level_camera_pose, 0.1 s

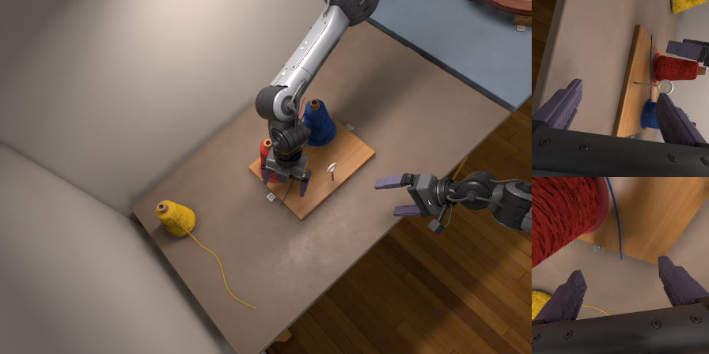R -134 953 405, -20 97 -16, 93 13 -35, 94. L 134 961 351, -80 57 19, -45 -77 45, 94. Base. Camera 1056, -17 90 41, 98 19 0
R467738351480597484593513465094 L534740338420557519455423545094 B500500500

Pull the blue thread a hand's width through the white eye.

R466739351480597485591513461094 L531739340419555521472432568094
